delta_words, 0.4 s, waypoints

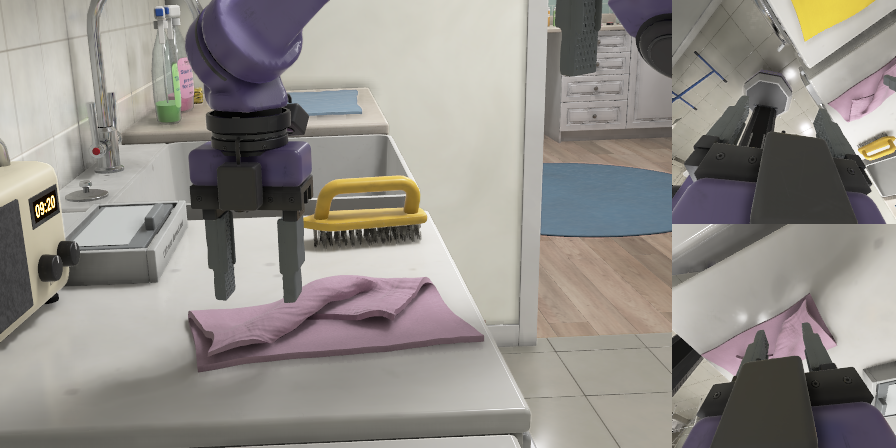R -77 244 673, -1 100 0, -98 -1 17, 50. L 187 44 481, 0 100 0, -70 0 72, 94. Camera 315, -1 27 96, 100 4 0

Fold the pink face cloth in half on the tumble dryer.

R right 101 down 5 away 40 ccw 25 L right 0 tipaway 0
